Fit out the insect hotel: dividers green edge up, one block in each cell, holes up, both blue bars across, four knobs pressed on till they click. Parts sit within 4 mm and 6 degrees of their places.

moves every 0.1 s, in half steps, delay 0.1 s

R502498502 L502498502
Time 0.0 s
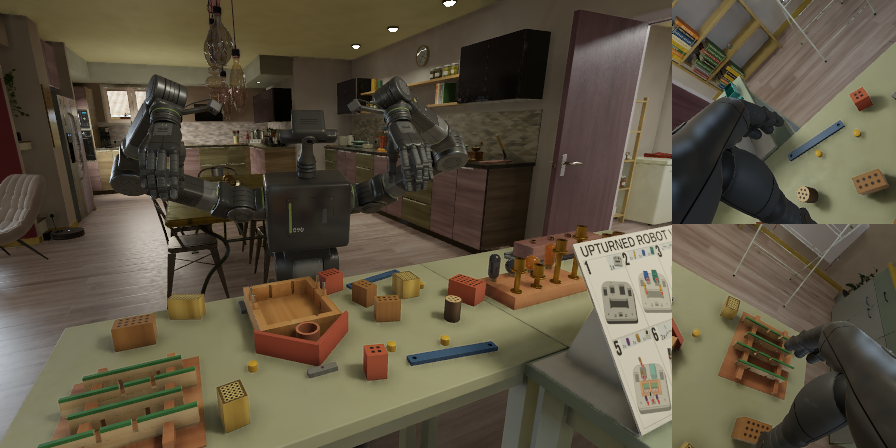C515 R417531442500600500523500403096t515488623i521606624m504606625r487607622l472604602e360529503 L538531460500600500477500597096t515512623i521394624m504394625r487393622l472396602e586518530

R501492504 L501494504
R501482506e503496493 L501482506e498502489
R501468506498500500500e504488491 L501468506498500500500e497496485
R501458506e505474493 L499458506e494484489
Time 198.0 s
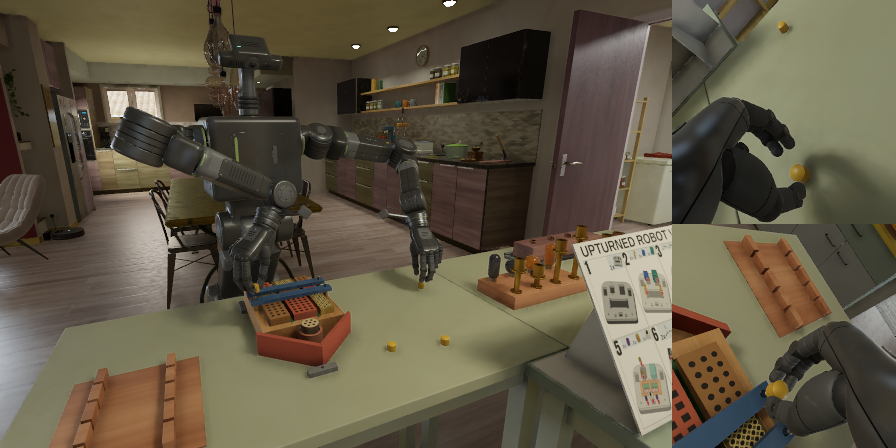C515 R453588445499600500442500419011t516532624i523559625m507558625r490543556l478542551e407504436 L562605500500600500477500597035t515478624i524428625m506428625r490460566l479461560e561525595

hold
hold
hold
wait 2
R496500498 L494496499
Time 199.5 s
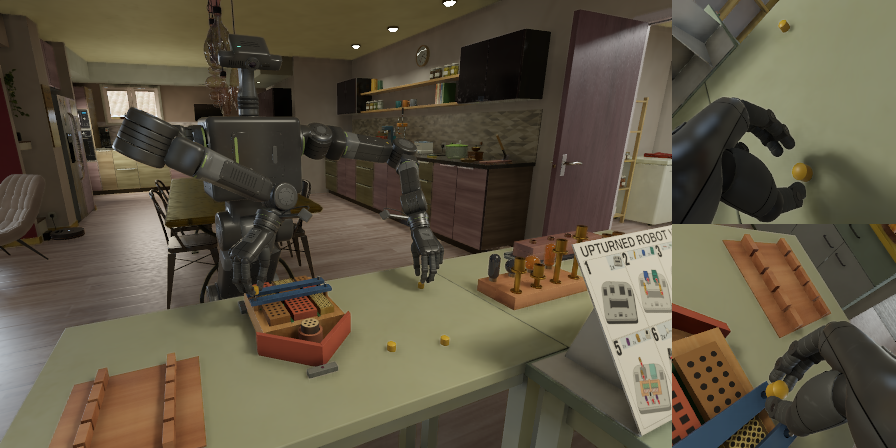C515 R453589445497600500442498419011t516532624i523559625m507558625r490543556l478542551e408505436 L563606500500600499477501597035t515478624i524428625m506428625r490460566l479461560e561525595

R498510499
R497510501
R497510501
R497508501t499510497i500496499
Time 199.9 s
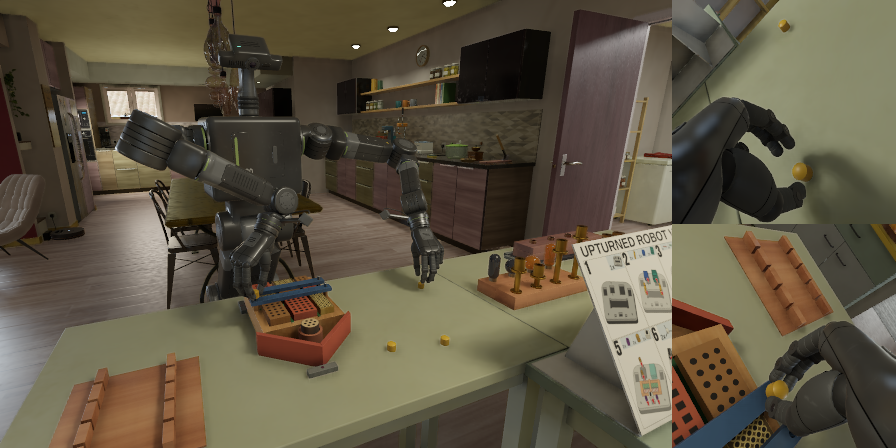C515 R453592445497600500442498419011t516532624i523559625m507558625r490543556l478542551e409506436 L563606500500600499477501597035t515478624i524428625m506428625r490460566l479461560e561525595

R497504501
hold
hold
R498500499t500508498i499497499m499495498
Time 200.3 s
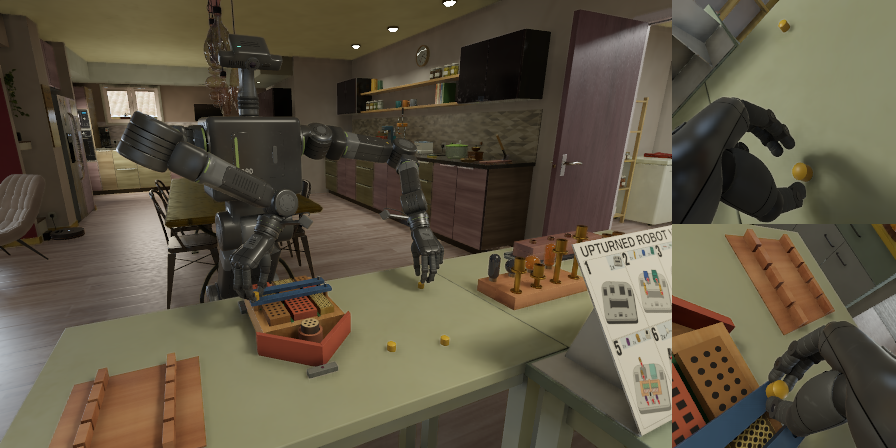C515 R453593445497600499442498419011t515533624i524559625m507558625r490543556l478542551e409506436 L563606500500600499477501597035t515478624i524428625m506428625r490460566l479461560e561525595

R498502499t500503499i500499499m500498499
Rt500499500i500501500m500501500
R497500501t500499500i500502500
R497496501t500498500i500502500m500502500
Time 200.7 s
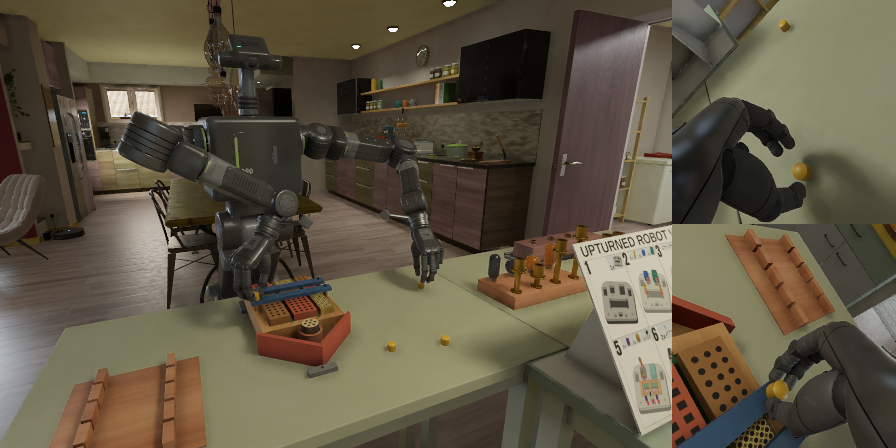C515 R453593445497600499442498419013t515531624i524559625m507559625r490543556l478542551e409507436 L563606500500600499477501597035t515478624i524428625m506428625r490460566l479461560e561525595

R497492501t500498500i500503500m500503500
R498482499t500494500i500506500m500508500r500499501l500499501
R496476498t500494500i500507500m500509500r500499502l501497503
R494474495t500496500m500506500r500498506l500499504
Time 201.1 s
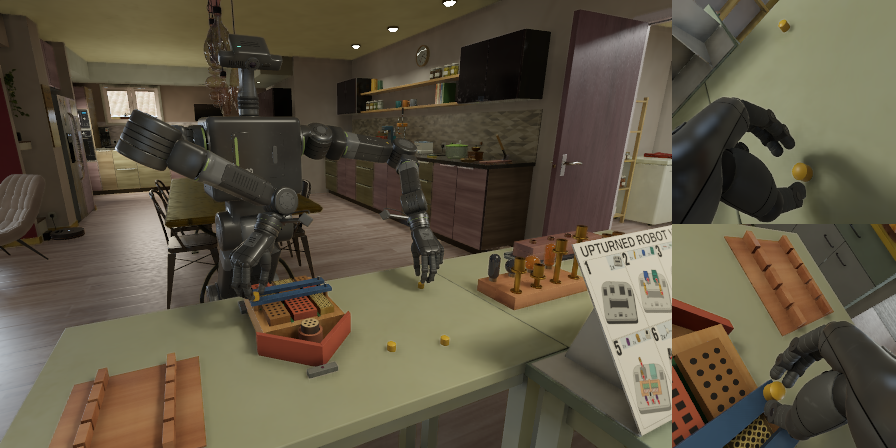C515 R453591445497600500442498419022t515527624i524564625m507565625r490542556l478542551e409506436 L563606500500600499477501597035t515478624i524428625m506428625r490460566l479461560e561525595

R489480490501500498500r500499504l501498504
R486488484l501499505
R483496480501500498500i499501500r500498503
R487502482r500498503l500500503
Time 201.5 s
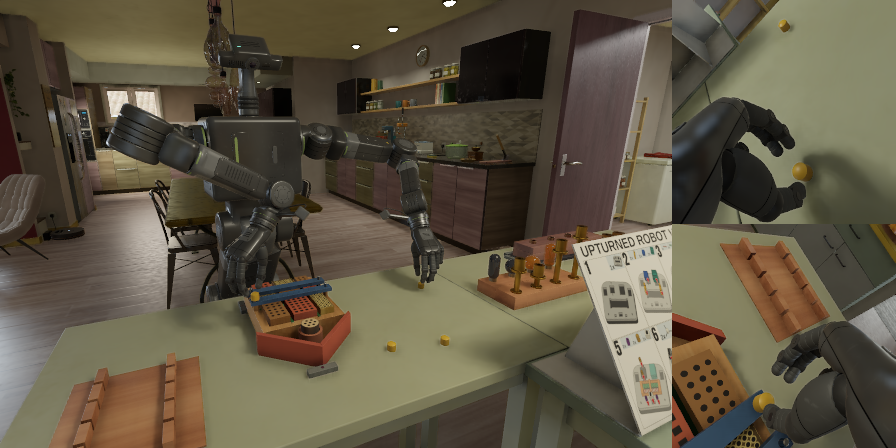C515 R451588442498600500442499419029t515524624i524568625m507569625r490541561l479539557e405503435 L563606500500600499477501597035t515478624i524428625m506428625r490460566l479461560e561525595

R490504488r500499503
R496508496l500500501
R498510499r500501501
R497516501r500501501
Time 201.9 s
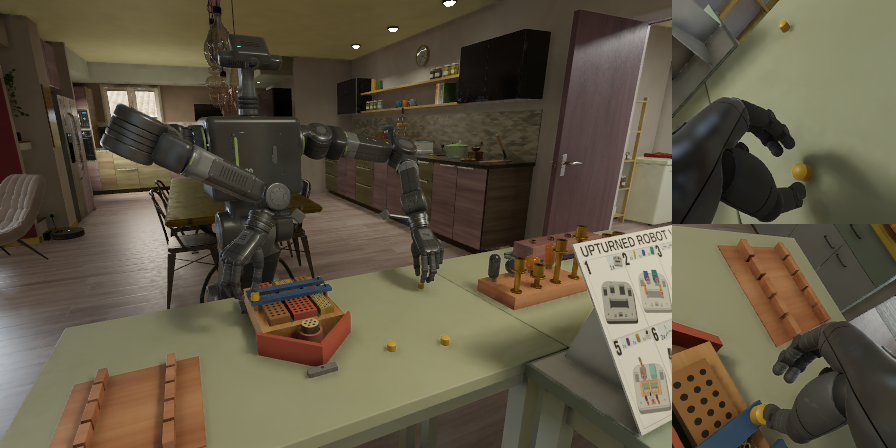C515 R450589440499600500442499419029t515525624i523569625m507569625r490539565l479539559e403503435 L563606500500600499477501597035t515478624i524428625m506428625r490460566l479461560e561525595

R496522500r500501501
R494526499500500500500
R494530499t501499501r500500501
R494532499
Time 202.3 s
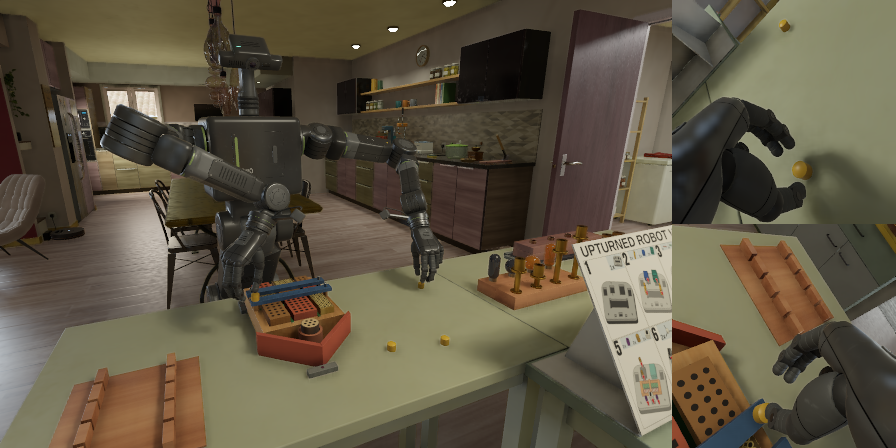C515 R450589440501600500442500419028t514526623i523569625m507569625r490540566l479539559e402504435 L563606501500600499477501597035t515478624i524428625m506428625r490460566l479461560e561525595

R494532499t502498502
hold
hold
R494524499t503496502
R494514499
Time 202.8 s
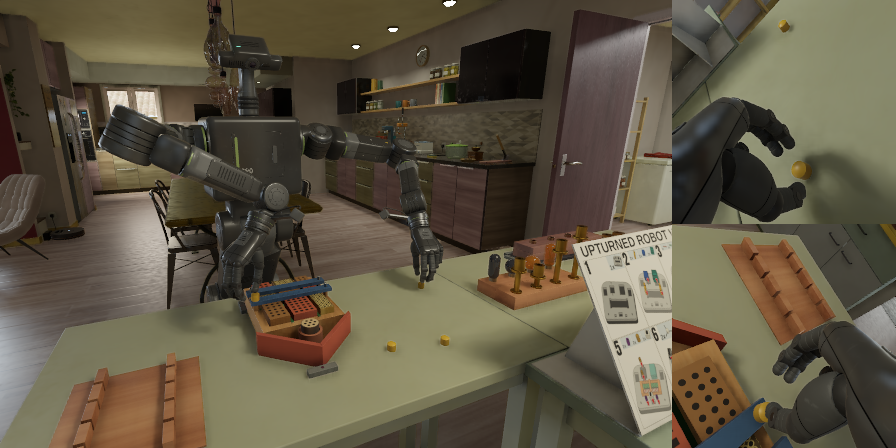C515 R451589441502600501442501419027t514527623i523569625m507569625r490540566l479539559e402504435 L563606501500600499477501597035t515478624i524428625m506428625r490460566l479461560e561525595

R494504499
R496494500t502496502
R502492505
R509492513498500504500
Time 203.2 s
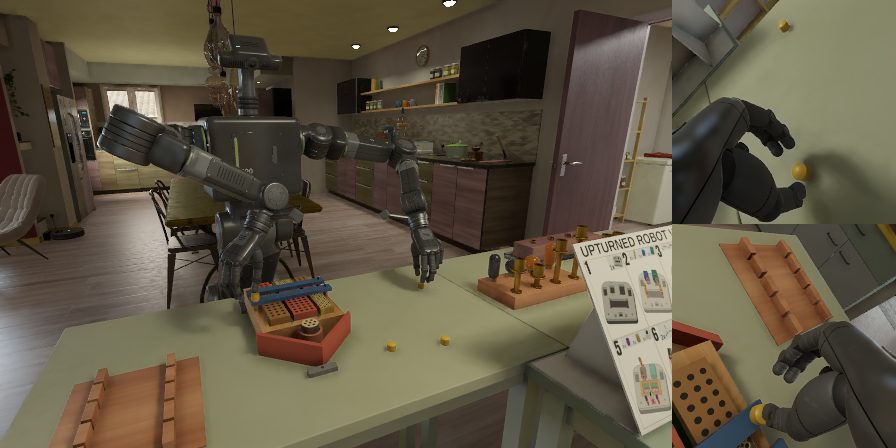C515 R450589440500600501442501419030t516524625i523569625m507569625r490540566l479539559e402503435 L563606500500600499477501597035t515478624i524428625m506428625r490460566l479461560e561525595

R512496521498500504500t499502499
R512502524
R509512518
R503520508t499501499
